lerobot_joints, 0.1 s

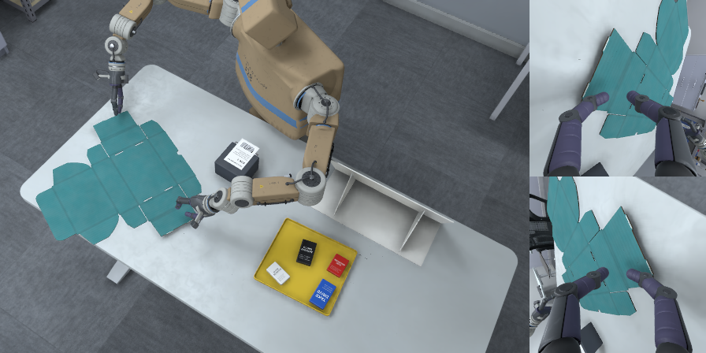R joints 111 49 -116 85 -34 21 -97, 567 -255 62, 39 54 -75, -43 -61 -67, 25, tips 0 -21 146, 0 20 146. L joints 98 50 -93 85 -49 14 -103, 563 244 62, 39 -54 -74, 44 -60 67, 25, tips 0 21 146, 0 -20 147. Torso joints 313. Base. Camera 850 1020 1602, -33 -41 -85, -83 55 5
{"right_j1.pos": 111.3, "right_j2.pos": 48.9, "right_j3.pos": -115.6, "right_j4.pos": 85.2, "right_j5.pos": -34.4, "right_j6.pos": 20.9, "right_j7.pos": -97.0, "right_grip.pos": 20, "right_thumb_x.pos": 0.0, "right_thumb_y.pos": -21.3, "right_thumb_z.pos": 146.5, "right_index_x.pos": 0.0, "right_index_y.pos": 20.4, "right_index_z.pos": 146.4, "left_j1.pos": 98.5, "left_j2.pos": 50.5, "left_j3.pos": -92.7, "left_j4.pos": 85.4, "left_j5.pos": -48.6, "left_j6.pos": 13.9, "left_j7.pos": -103.4, "left_grip.pos": 20, "left_thumb_x.pos": 0.0, "left_thumb_y.pos": 21.3, "left_thumb_z.pos": 146.3, "left_index_x.pos": 0.0, "left_index_y.pos": -20.3, "left_index_z.pos": 146.8, "t1.pos": 313.5, "forward.pos": 0.0, "left.pos": 0.0, "turn_left.pos": 0.0}

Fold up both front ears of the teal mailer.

{"right_j1.pos": 111.4, "right_j2.pos": 53.0, "right_j3.pos": -114.3, "right_j4.pos": 99.2, "right_j5.pos": -34.5, "right_j6.pos": 10.7, "right_j7.pos": -91.4, "right_grip.pos": 20, "right_thumb_x.pos": 0.0, "right_thumb_y.pos": -21.3, "right_thumb_z.pos": 146.5, "right_index_x.pos": 0.0, "right_index_y.pos": 20.6, "right_index_z.pos": 146.4, "left_j1.pos": 98.1, "left_j2.pos": 54.1, "left_j3.pos": -93.3, "left_j4.pos": 99.9, "left_j5.pos": -46.2, "left_j6.pos": 5.5, "left_j7.pos": -94.9, "left_grip.pos": 20, "left_thumb_x.pos": 0.0, "left_thumb_y.pos": 21.3, "left_thumb_z.pos": 146.3, "left_index_x.pos": 0.0, "left_index_y.pos": -20.7, "left_index_z.pos": 146.9, "t1.pos": 311.8, "forward.pos": 0.1, "left.pos": 0.0, "turn_left.pos": 0.0}
